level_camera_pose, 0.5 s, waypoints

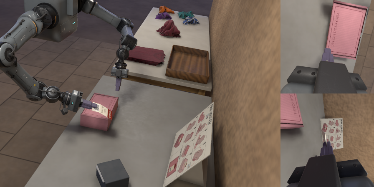R -133 810 1184, 96 26 6, 26 -97 3, 0. L -31 858 1464, -4 93 -36, -98 3 18, 0. Base. Camera 1013, 6 51 86, 99 -12 0
R467703546596526506526403503000 L492714616496593464402503518000 B500500500

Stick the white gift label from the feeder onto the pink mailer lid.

R459718592597521484520402497000 L491719608498595468402504518000
